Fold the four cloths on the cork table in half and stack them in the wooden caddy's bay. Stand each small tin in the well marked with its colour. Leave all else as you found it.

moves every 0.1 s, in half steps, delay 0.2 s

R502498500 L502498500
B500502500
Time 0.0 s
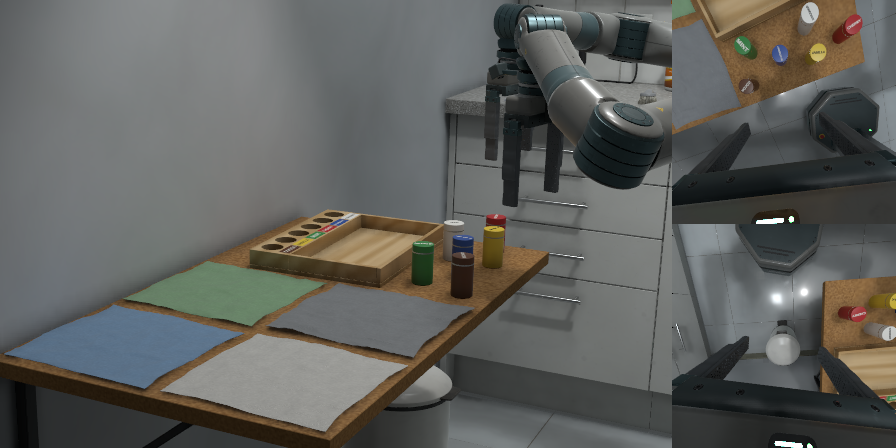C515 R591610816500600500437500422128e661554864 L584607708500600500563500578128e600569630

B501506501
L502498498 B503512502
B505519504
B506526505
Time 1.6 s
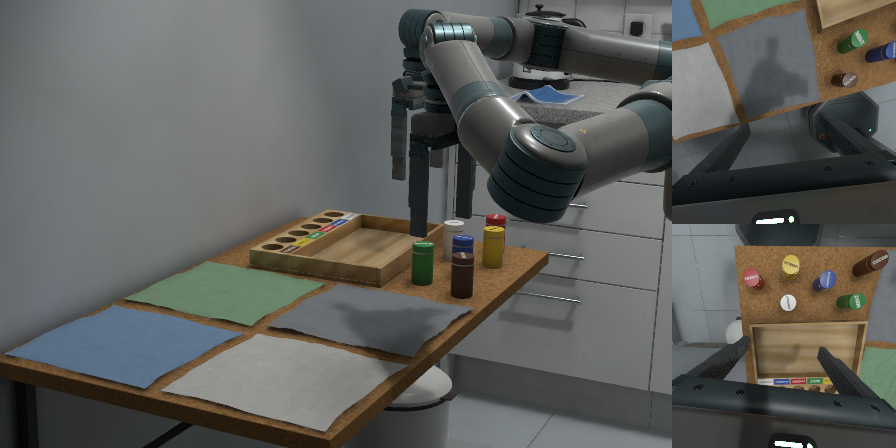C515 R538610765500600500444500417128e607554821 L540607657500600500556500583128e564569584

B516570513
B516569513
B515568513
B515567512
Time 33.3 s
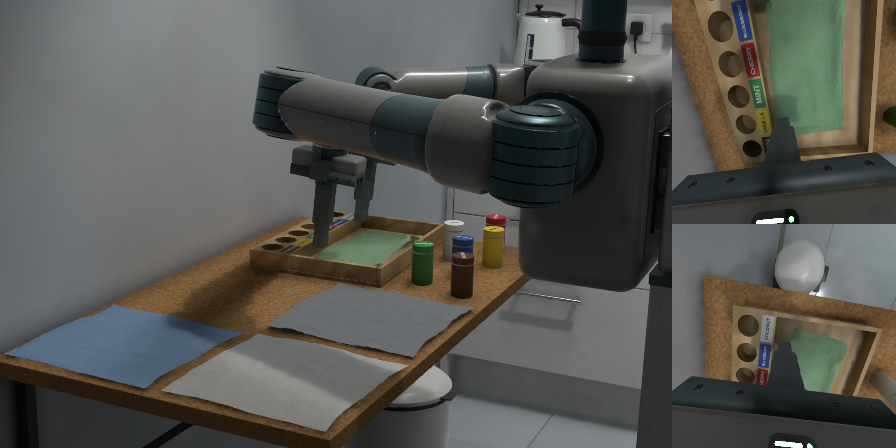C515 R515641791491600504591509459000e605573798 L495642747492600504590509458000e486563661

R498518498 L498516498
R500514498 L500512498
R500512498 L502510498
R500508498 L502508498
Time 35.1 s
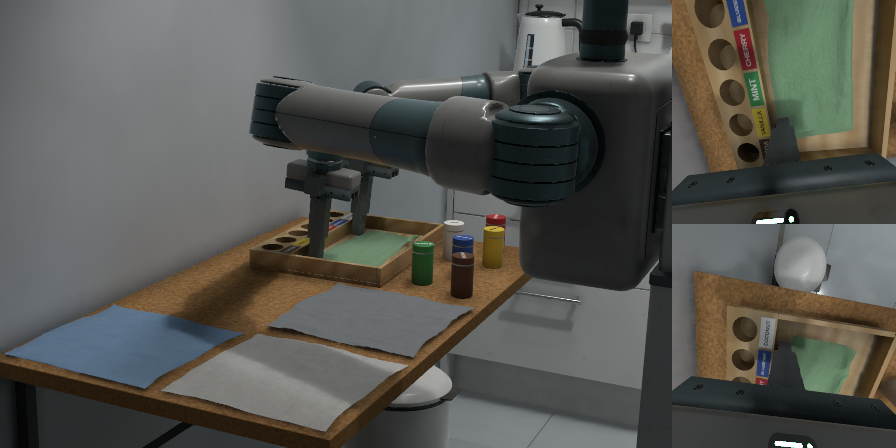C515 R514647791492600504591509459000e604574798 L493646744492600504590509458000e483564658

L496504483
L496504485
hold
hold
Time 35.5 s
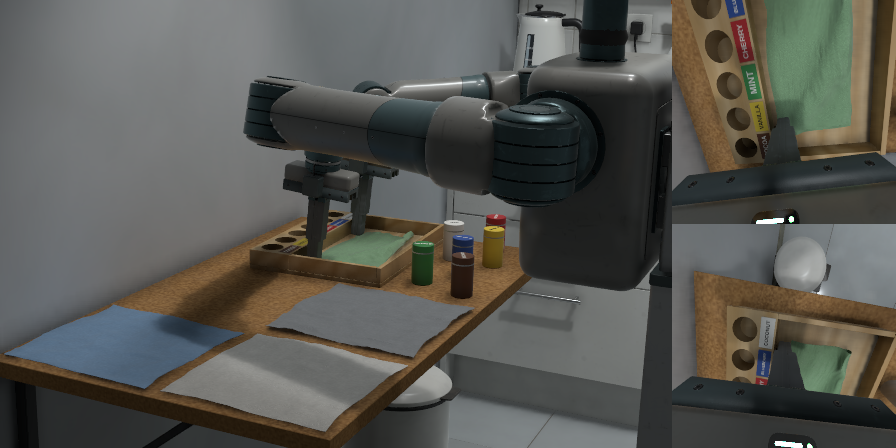C515 R514647791492600504591509459000e604574798 L492646742492600504591509458000e481564657

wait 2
R502496498 L499496496
R502486498 L499488496
R500474498 L499478496
R501460496 L501464496
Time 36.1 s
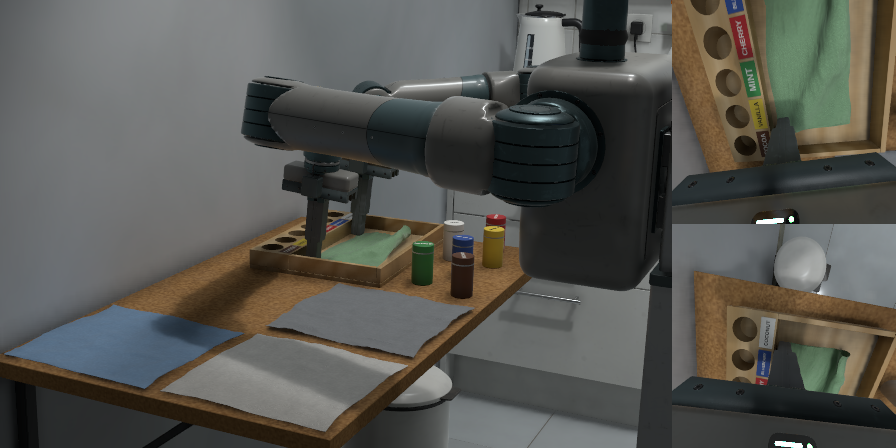C515 R514647791492600504591509459000e604574798 L492646741492600504591509458000e481564656

R505446493 L505450493500500500500
R508438489 L508440489
R510434485 L510436485
R510438483 L510438485
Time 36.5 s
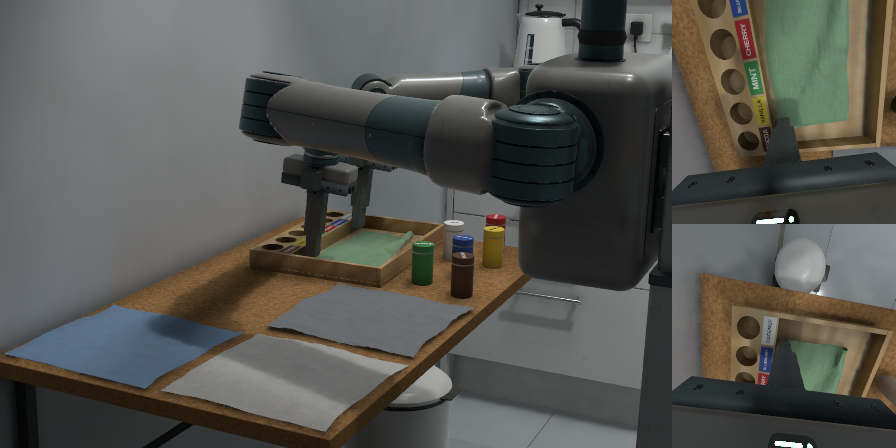C515 R514641791491600504591509459000e604572798 L492641741492600504590509458000e480560655

R510454487 L510454487
R505474491
R503488494
hold
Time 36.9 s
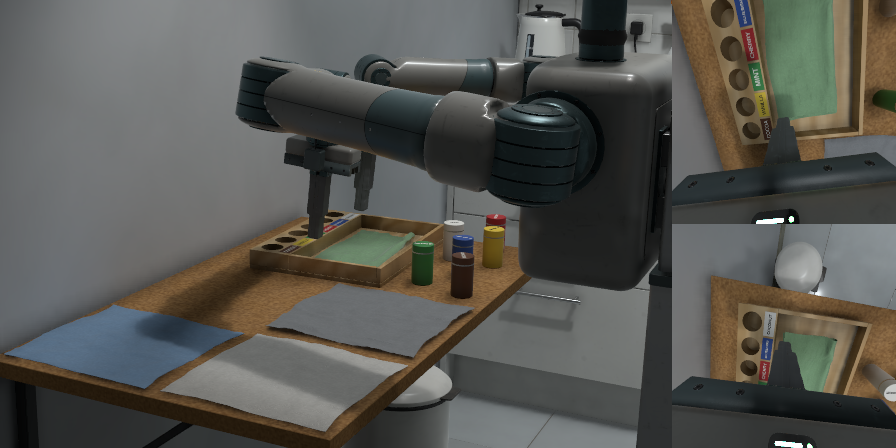C515 R515633789491600504591509459000e605570799 L493633739492600504591509459000e480556654

L500498498
hold
R503496494500500498540 L501496494500500500540
R505488477500500498540 L505488479500500500540e492490487
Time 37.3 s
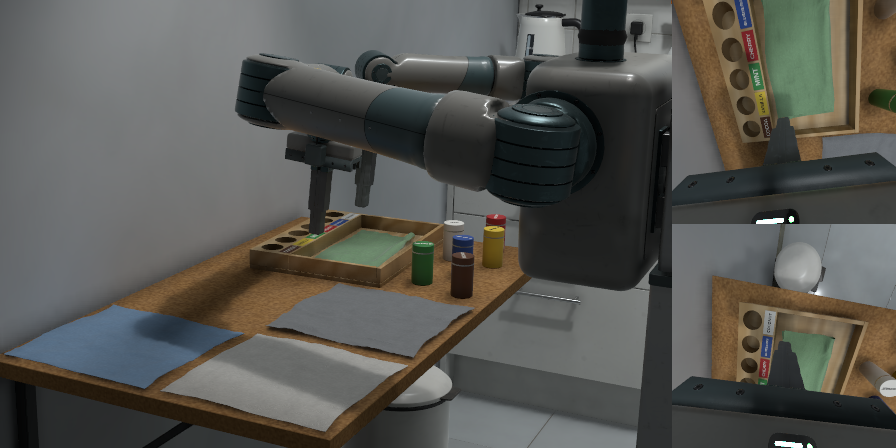C515 R515632789492600504591509459000e605569799 L494632739492600504591509458000e480556654

R508478455500502498533 L508480457500500498540e480480471
R512468427 L512468433
R515460407498502498500 L514460415498502498500
R518456391 L518456400498502498500
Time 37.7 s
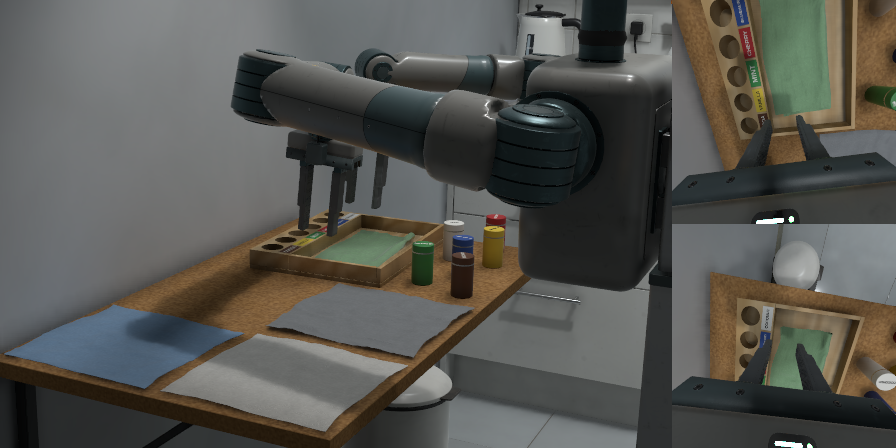C515 R516629784492600504590508458045e604569799 L494630734492600504591508458045e477553650

R519456380 L520458390499502496500
R522460374499502496500e458480494 L521460384499502496500e466486441
R525464370 L521462380e460470413
R525470370499502496500 L523470378497502495500e464472414
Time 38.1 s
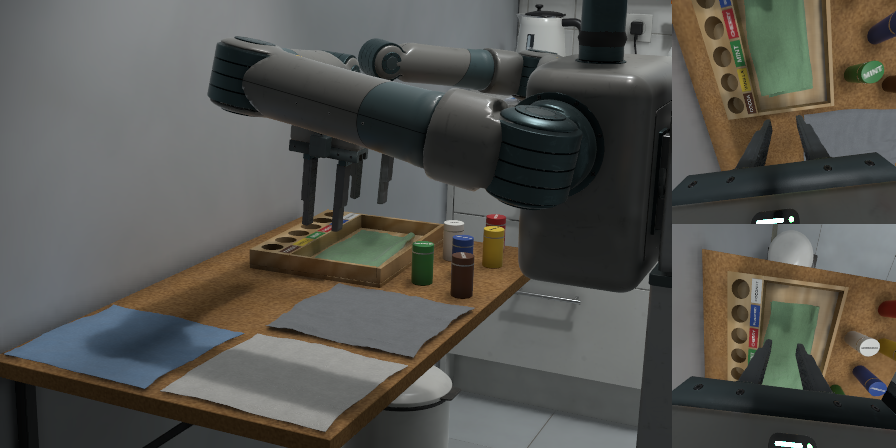C515 R519623766493600503590508457045e600567798 L497623718494600503590507457045e469548637

R524476372497502495500 L521476380
R522486372 L523488382497502495500
R522496372497502495500 L521496382497502495500
R523502370 L521502378497502495500
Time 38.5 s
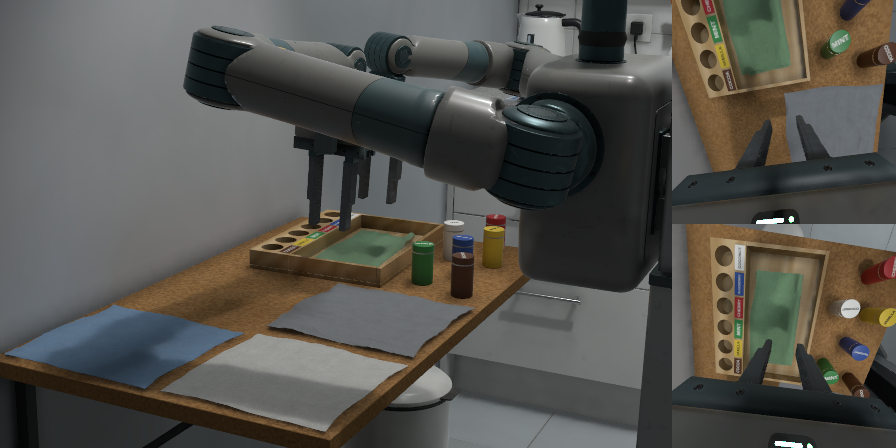C515 R522619749495600503590506456045e594564797 L500619702495600503590506457045e465544627

R523506364497502495500 L524506374
R526510360 L525510370497502495500
R526514358497502495500 L525514370e479506404
R526518362 L524518372497504495500e483510407
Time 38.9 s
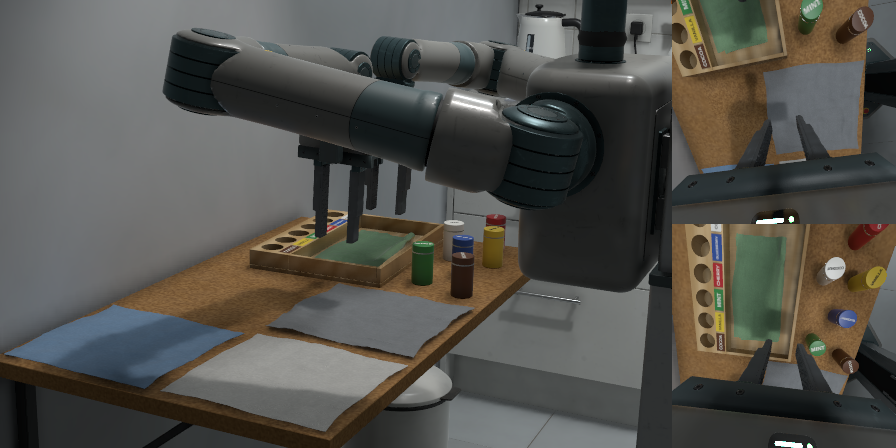C515 R525620725497600502589504455045e577563792 L503620681497600502590504456045e459544609

R523520368499502496500 L523520380e485508407
R521522382499502496500 L522522390e488516415
R519524396 L518524404498502498500e492520426
R516526417 L515526423
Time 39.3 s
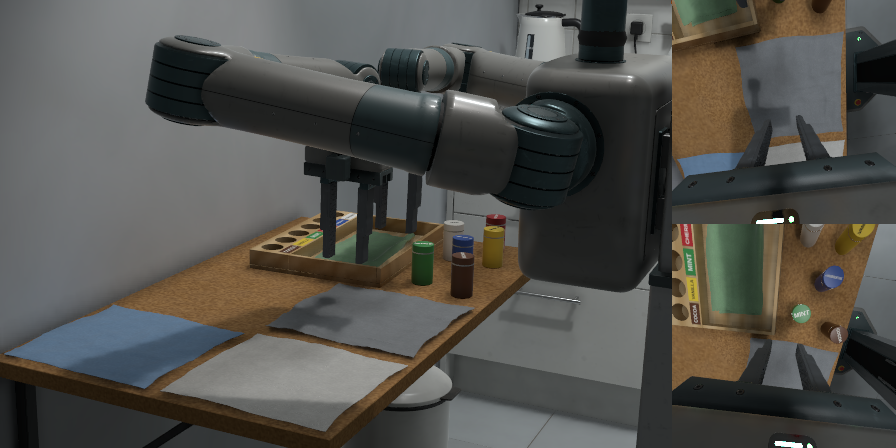C515 R528623705499600501589502454045e558564783 L506623662498600501589502454045e457545594

R513530437 L512530443496500497500
R510542459498500500500 L509542463498500498500
R507556477 L507556479
R504574486 L506572487
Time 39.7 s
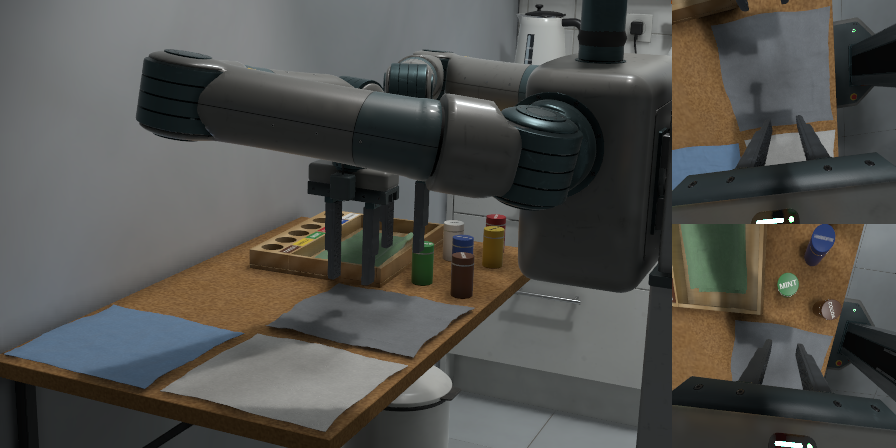C515 R530627694500600501589501454045e549566776 L508627652499600501589501454045e456548587

R503584492 L503582492
R503584492 L503582492
R503574494 L503572494
R503554496500500500500 L503554496
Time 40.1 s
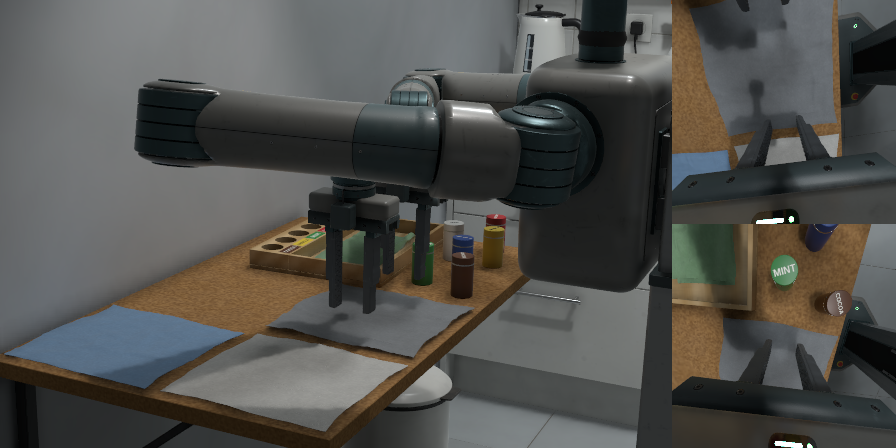C515 R531640691500600500589500454045e547577774 L508640650500600500589500454045e454559586

R502536498 L502536498
R502524498 L502522500
R502516500 L502516500
R502510500 L502512500
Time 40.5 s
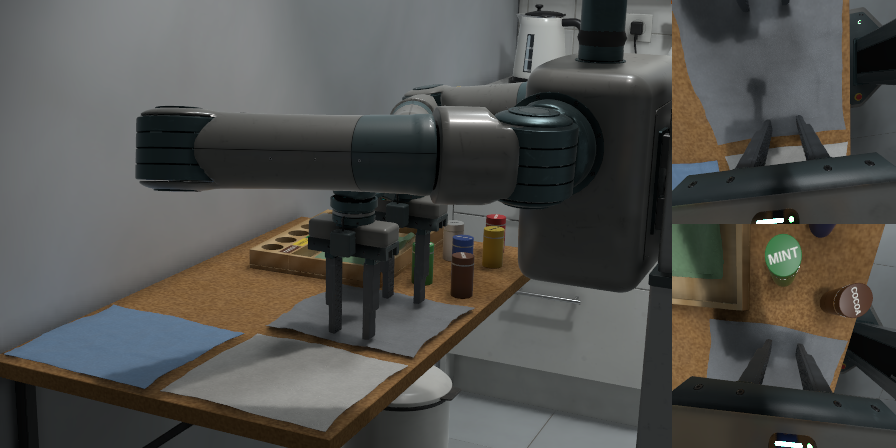C515 R531648691500600500589500454045e548583773 L509648649500600500589500454045e454565586

R502506500
hold
hold
R502504500500500500495 L502506498500500500495
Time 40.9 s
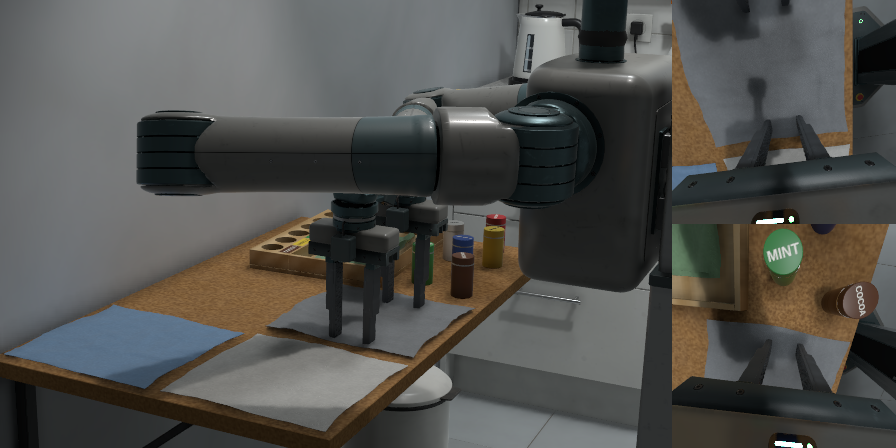C515 R531649691500600500589500454045e548583773 L508649649500600500589500454045e454566587

hold
R502504500500500500495 L502506498500500500495
hold
R500504500500500500495 L500506500500500500495
hold
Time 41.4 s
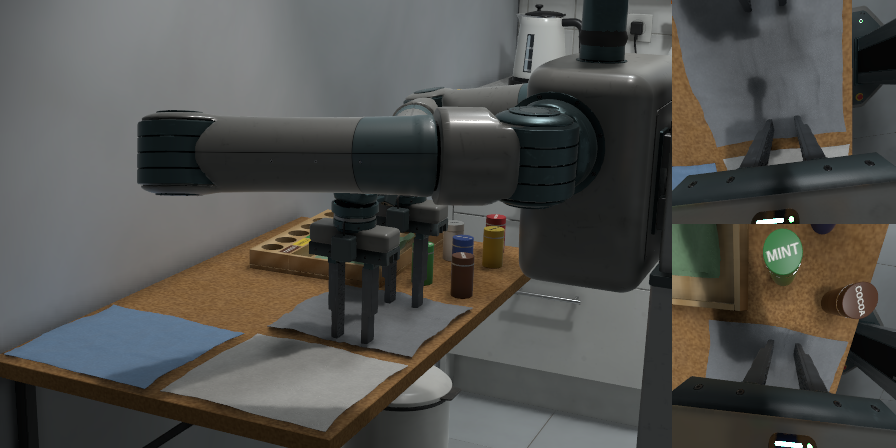C515 R531649691500600500589500454037e549584773 L509649649500600500589500454039e454566587

R500504500500500500495 L500506500500500500495
hold
R502504500500502500495 L500506500500500498495
hold
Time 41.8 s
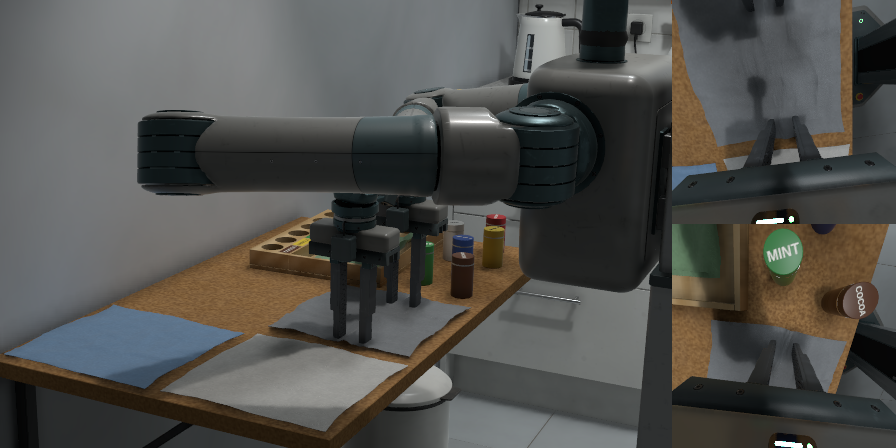C515 R531649691500600500589500454030e549584774 L509649649500600500589500453032e454566587

R502504500500500500495 L502506498500500500495
L502506498500500500500
R502504500500500500495 L505506497500500500495
hold
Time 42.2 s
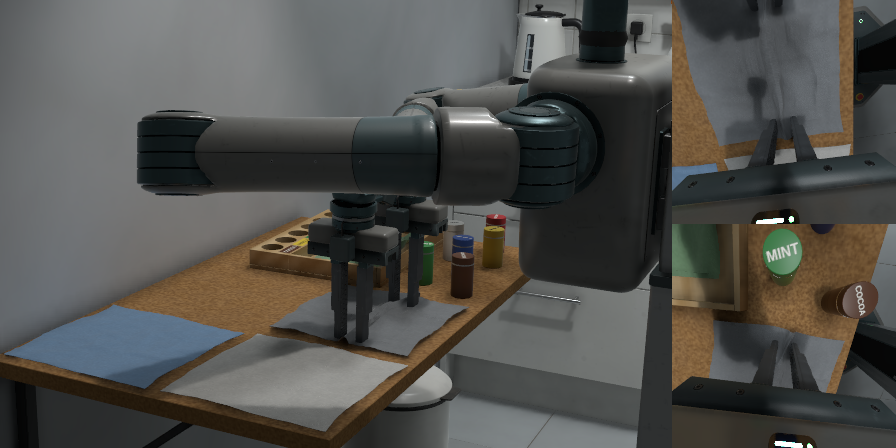C515 R531649691500600500589500454023e549584774 L508649650500600500589500453025e454566587

R502504500500500500495 L502506498500500498495
hold
R502504500500500500495 L500506498500500500495
hold
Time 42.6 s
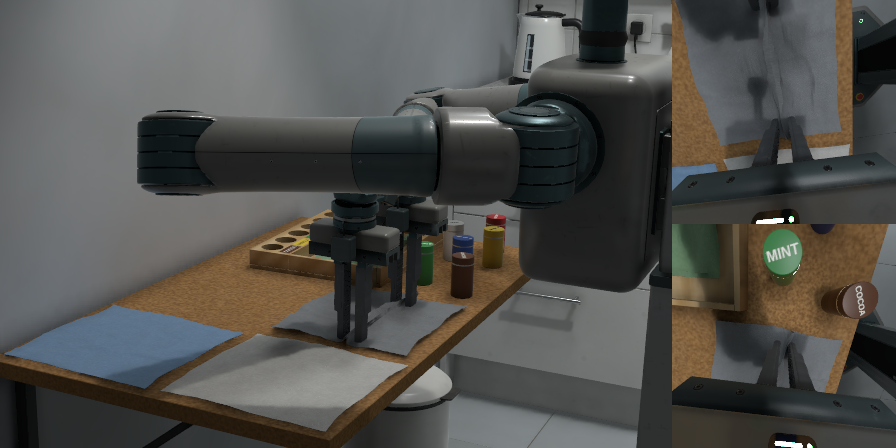C515 R531649691500600500589500454015e549584774 L509649649500600500588500453018e454566587

R502504500500500500497 L502506498500500500495
hold
R500504500500500500497 L502506498500500498497
hold
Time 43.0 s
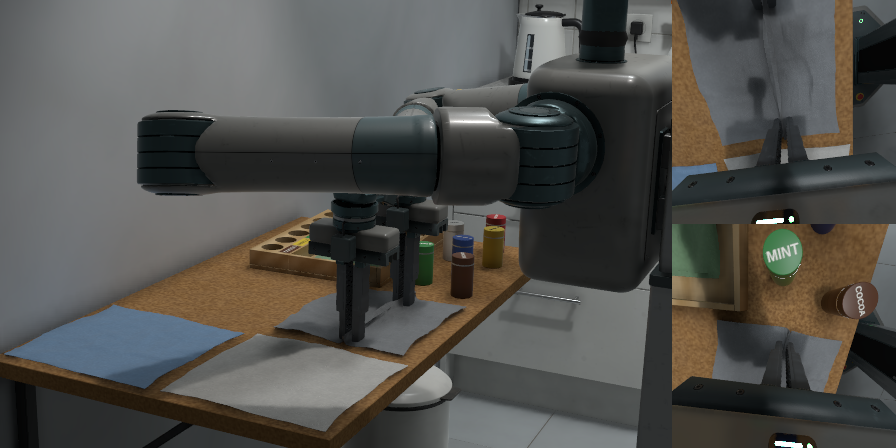C515 R531649691500600500589500454007e549584774 L508649650500600500588501453010e454566587

R500504500500500500497 L502506498500500500497
hold
hold
R500504500500500500504
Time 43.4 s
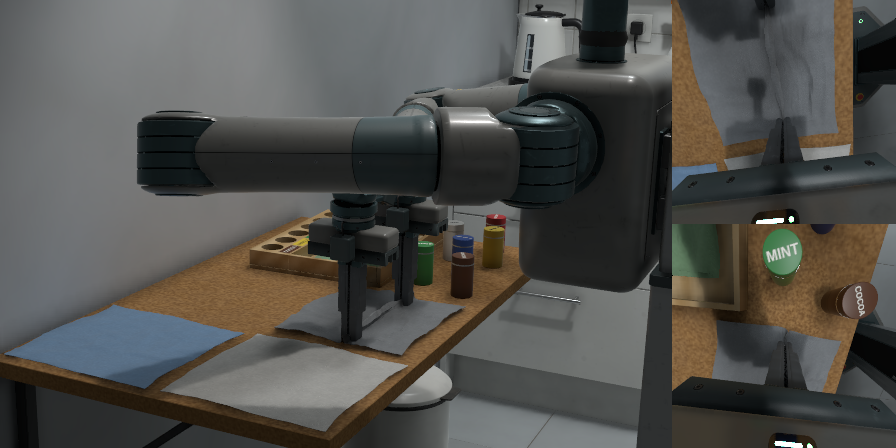C515 R531649691500600500589500454002e549584774 L508649650500600500588500453002e454566587

hold
L502506498500500498504
hold
hold
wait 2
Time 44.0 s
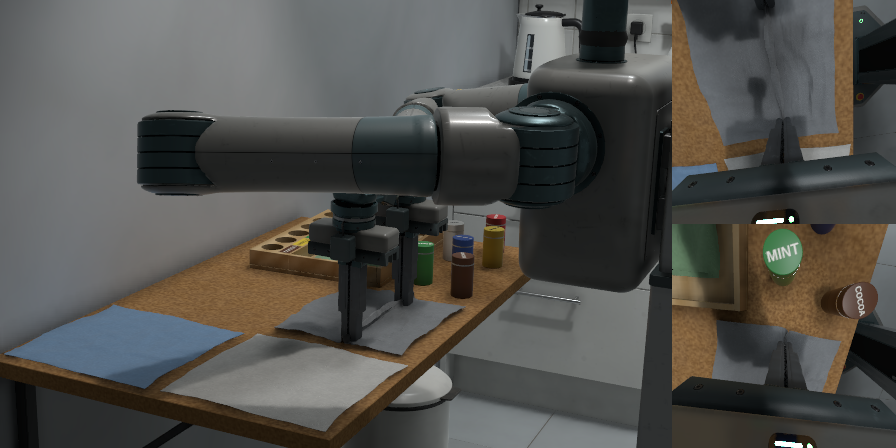C515 R531649691500600500589500454002e549584774 L508649650500600500588500453002e454566587

R500490500500500500490 L502490498500500500490
R500474500 L502474498
R500454502 L502456500
R502438502 L502438500e502448498
R502428502 L502428502e503440496
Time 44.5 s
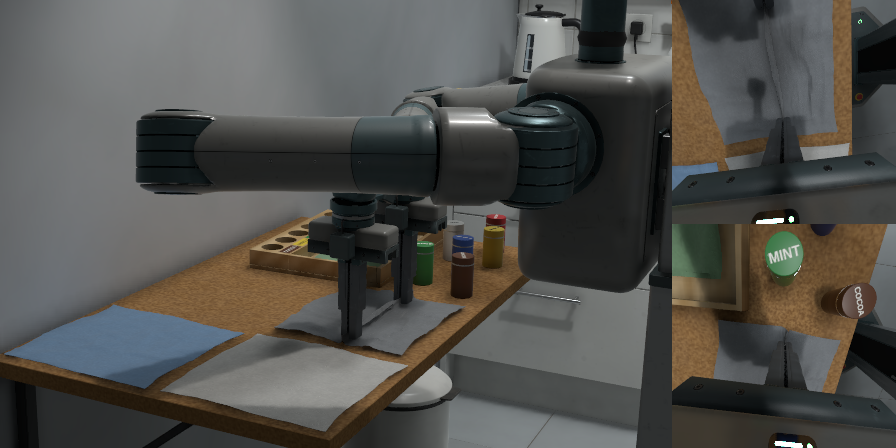C515 R530646691500600500589499454002e548582774 L508646650500600500588500453002e454564586

R501422504 L501422504e505434497
R499418506 L501420506
R499416506 L501418506
R501418506 L501418508
